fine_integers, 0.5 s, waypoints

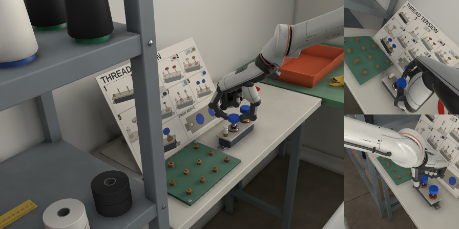R 540 -18 67, 0 0 -100, 92 39 0, 16, tips 23 41 154, 25 93 156, 9 64 89, -14 59 80, -31 59 73. Base. Camera -41 831 656, 62 -62 -48, -72 -69 -5
54000,-1788,6718,17347,26189,11,1622,2300,4075,15390,2499,9266,15589,913,6386,8948,-1404,5914,8018,-3105,5930,7274,0,0,0

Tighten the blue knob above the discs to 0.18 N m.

53846,-1804,6759,21922,22421,-54,122,2589,5533,14856,2737,7688,14939,915,6456,8883,-1498,6152,7907,-3068,5957,7241,-39,48,0
